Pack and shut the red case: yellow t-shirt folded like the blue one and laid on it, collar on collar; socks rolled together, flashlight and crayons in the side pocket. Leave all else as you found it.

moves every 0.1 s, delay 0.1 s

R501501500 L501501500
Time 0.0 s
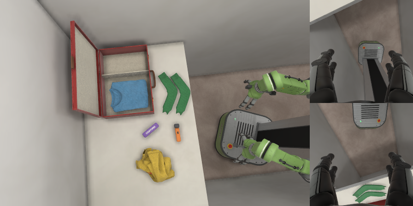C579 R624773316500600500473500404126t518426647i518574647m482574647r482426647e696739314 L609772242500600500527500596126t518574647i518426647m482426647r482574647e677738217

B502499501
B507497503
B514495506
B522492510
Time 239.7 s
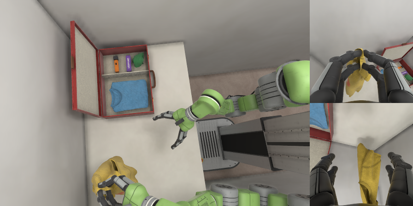C579 R508721263441572463553500415126t519428646i518572647m482572646r482428647e591739292 L458659217415549521523498597000t519509645i518494643m482492644r482507644e557692200

L502500499492505501500
hold
hold
hold
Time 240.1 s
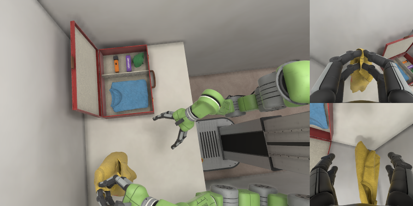C579 R508721263441572463553500415126t519428646i518572647m482572646r482428647e591739292 L458659217416550521528508596000t519509645i518494643m482492644r482507644e557691200

hold
hold
L502500500
hold
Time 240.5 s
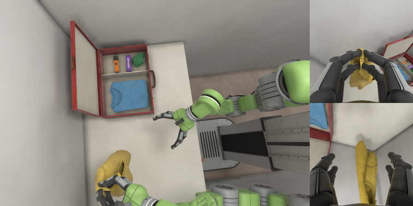C579 R508721263441572463553500415126t519428646i518572647m482572646r482428647e591739292 L458659217416550521528507596000t519509645i518494643m482492644r482507644e557691200

hold
hold
hold
hold
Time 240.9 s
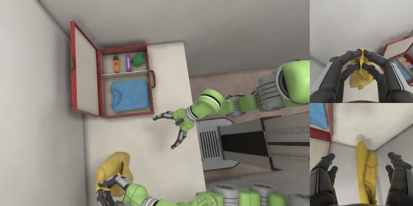C579 R508721263441572463553500415126t519428646i518572647m482572646r482428647e591739292 L458659217416550521528507596000t519509645i518494643m482492644r482507644e557691200

hold
hold
hold
hold
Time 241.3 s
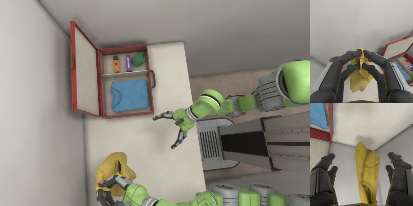C579 R508721263441572463553500415126t519428646i518572647m482572646r482428647e591739292 L458659217416550521528507596000t519509645i518494643m482492644r482507644e557691200

hold
hold
hold
hold
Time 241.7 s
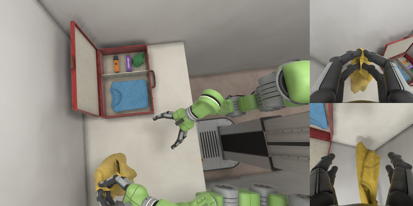C579 R508721263441572463553500415126t519428646i518572647m482572646r482428647e591739292 L458659217416550521528507596000t519509645i518494643m482492644r482507644e557691200

hold
hold
hold
hold
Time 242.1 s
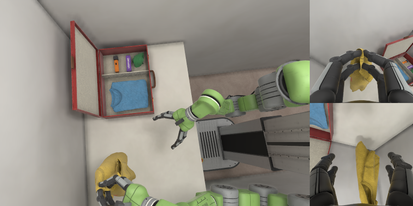C579 R508721263441572463553500415126t519428646i518572647m482572646r482428647e591739292 L458659217416550521528507596000t519509645i518494643m482492644r482507644e557691200

hold
hold
hold
hold
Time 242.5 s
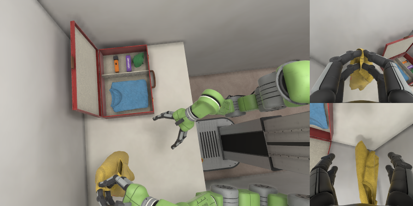C579 R508721263441572463553500415126t519428646i518572647m482572646r482428647e591739292 L458659217416550521528507596000t519509645i518494643m482492644r482507644e557691200

hold
hold
hold
hold
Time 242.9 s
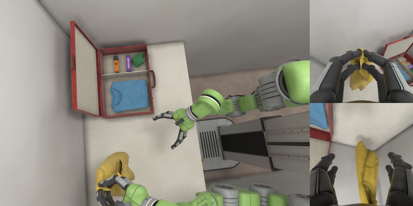C579 R508721263441572463553500415126t519428646i518572647m482572646r482428647e591739292 L458659217416550521528507596000t519509645i518494643m482492644r482507644e557691200

hold
hold
hold
hold
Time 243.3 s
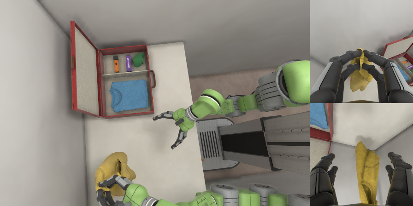C579 R508721263441572463553500415126t519428646i518572647m482572646r482428647e591739292 L458659217416550521528507596000t519509645i518494643m482492644r482507644e557691200

hold
hold
hold
hold
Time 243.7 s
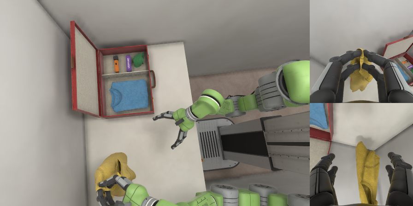C579 R508721263441572463553500415126t519428646i518572647m482572646r482428647e591739292 L458659217416550521528507596000t519509645i518494643m482492644r482507644e557691200

hold
hold
hold
hold
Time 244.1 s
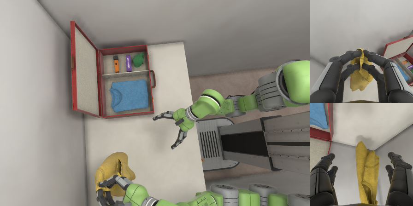C579 R508721263441572463553500415126t519428646i518572647m482572646r482428647e591739292 L458659217416550521528507596000t519509645i518494643m482492644r482507644e557691200

hold
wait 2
R498502496500500501500t500501500i500499500m500499500r500501500 L502501499497502501500
R494503491499500502500t500505501i500495502m500494502r500505502 L502501499495504501500
R492504489498500503500t500513503i500483505m500482505r500517505 L502500498494505502500
